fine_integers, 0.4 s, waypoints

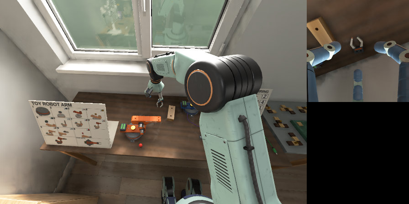R 541 229 179, 12 -2 -99, 83 55 9, 66, tips 0 -42 147, 35 20 146, -35 21 147. Base. Camera 52 215 724, 62 4 -78, 6 -100 0
54132,22944,17897,14326,26717,626,6570,0,-4151,14659,3509,2024,14640,-3492,2055,14659,0,0,0

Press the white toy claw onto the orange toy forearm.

60927,20208,11681,11524,27781,459,6791,0,-4212,14679,3617,2088,14656,-3611,2136,14676,-5,-16,2
